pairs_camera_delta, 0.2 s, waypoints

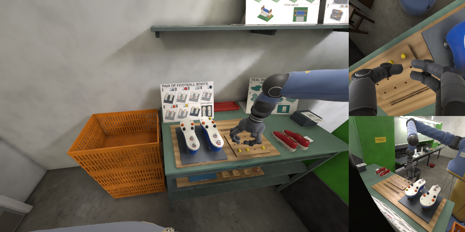R 387 152 673, -1 77 64, -90 -29 33, 16, tips 0 -20 158, 15 19 160, -15 19 160. Base. Camera 639, -1 -77 -64

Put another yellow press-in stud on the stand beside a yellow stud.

position x=+7 y=+28 z=+15 rotation rx=-0.5 ry=+0.6 rz=-0.4 grip=+1 thumb thumb_x=+0 thumb_y=+0 thumb_z=+0 index index_x=+0 index_y=+1 index_z=+0 middle middle_x=+0 middle_y=+0 middle_z=+0 | base forward=+0 left=+0 turn_left=+0.0
